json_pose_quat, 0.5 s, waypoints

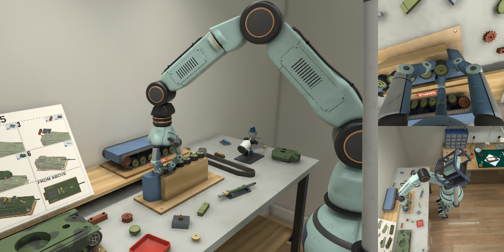R 505 111 115, 0 0 -100, 81 58 0, 24, tips 0 -19 145, 18 9 145, -17 11 144. Base. Camera -70 825 530, 53 -80 -28, -83 -55 0
{"arm": {"position": [0.505, 0.111, 0.115], "rotation": [0.001, -0.457, -0.889, 0.000], "gripper": 0.024, "thumb": [0.000, -0.019, 0.145], "index": [0.018, 0.009, 0.145], "middle": [-0.017, 0.011, 0.144]}, "base": [0.000, 0.000, 0.000]}

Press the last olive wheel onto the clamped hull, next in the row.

{"arm": {"position": [0.505, 0.111, 0.107], "rotation": [0.005, -0.457, -0.889, 0.003], "gripper": 0.025, "thumb": [0.000, 0.013, 0.124], "index": [-0.023, -0.013, 0.110], "middle": [0.021, -0.012, 0.112]}}
